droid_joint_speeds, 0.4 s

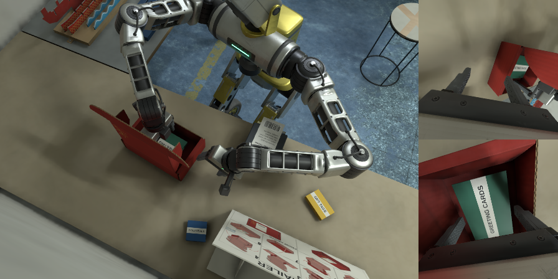R joints 112 12 -113 80 -65 77 -40, 482 -26 36, 0 0 -100, -98 -18 0, 110. L joints 91 62 -82 110 -72 69 -119, 442 168 72, 14 -52 -84, 21 -82 54, 76. Torso joints 226. Base. Camera 696 413 990, -31 -30 -90, -68 73 -1

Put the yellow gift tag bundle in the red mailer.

[0.32, 0.34, 0.14, 0.33, 0.04, 0.17, -0.30, 0.02, 0.11, 0.57, 0.00, 0.40, -0.31, 0.32, 0.56, 0.31, 0.000, 0.000, 0.000, 0.000]
